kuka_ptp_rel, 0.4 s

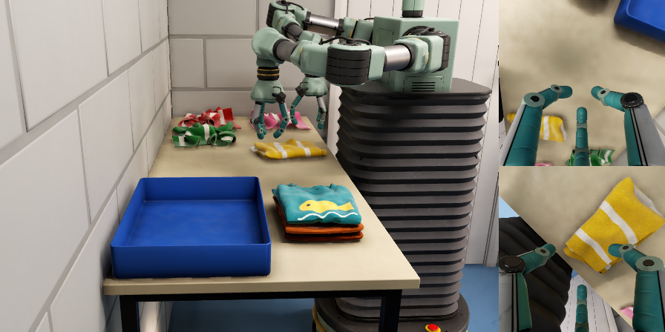R joints 103 16 -108 133 -114 85 -22, 312 -37 119, 0 0 -100, 38 -92 0, 90, tips 0 -53 147, 46 27 147, -46 27 146. L joints 89 45 -85 107 -128 115 71, 482 222 150, 0 -1 -100, 68 74 -1, 35, tips 0 25 147, 22 -13 147, -22 -13 147. Torso joints 328. Base. Camera 600 1597 506, -5 -95 -31, -100 5 1

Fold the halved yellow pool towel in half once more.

R: PTP_REL {A1 -0.69, A2 2.85, A3 -0.37, A4 2.12, A5 -1.54, A6 0.78, A7 5.50}
R: GRIP(90.1)
